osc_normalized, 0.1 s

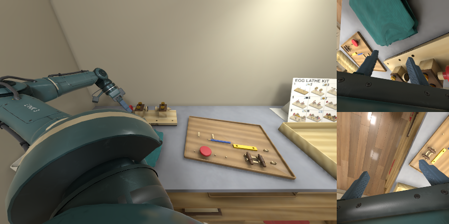R 479 -95 334, 0 0 -100, 0 100 0, 110. L 169 615 165, 39 -42 -82, 4 90 -43, 62. Base. Head 57 34. Camera 77 74 498, 45 69 -57, 84 -54 0

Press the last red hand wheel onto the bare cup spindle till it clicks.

[0.000, 0.000, 0.000, 0.000, 0.000, 0.000, -1.00, 0.028, -0.097, 0.011, -0.089, 0.160, 0.098, -0.13, 0.000, 0.000, 0.000, 0.000, 0.000]
